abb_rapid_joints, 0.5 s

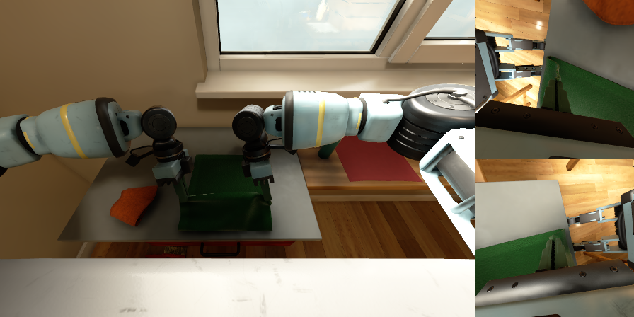R joints 114 16 -103 95 112 -98 -14, 379 -82 231, -44 -26 -86, -89 3 45, 3. L joints 110 41 -97 108 112 -86 -24, 374 149 230, -45 -13 -88, 89 -1 -46, 3. Torso joints 429. Base. Head 0 52. Camera 177 0 654, 62 0 -79, 0 -100 0
T_ROB_R: MoveAbsJ [114.3,16.2,-102.9,95.1,112.0,-97.9,-14.1], vmax, fine, tool0;
T_ROB_R: g_MoveTo 3.4;
T_ROB_L: MoveAbsJ [109.8,40.7,-96.9,108.1,111.9,-85.6,-23.9], vmax, fine, tool0;
T_ROB_L: g_MoveTo 2.8;
Set_torso [429.1];
Set_base [0.0,0.0,0.0];
Set_head [0.0,51.9];

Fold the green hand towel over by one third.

T_ROB_R: MoveAbsJ [107.8,11.5,-104.6,77.9,110.2,-100.4,-26.5], vmax, fine, tool0;
T_ROB_R: g_MoveTo 0.0;
T_ROB_L: MoveAbsJ [104.7,34.2,-98.7,91.4,113.2,-87.7,-34.4], vmax, fine, tool0;
T_ROB_L: g_MoveTo 0.3;
Set_head [0.1,52.0];
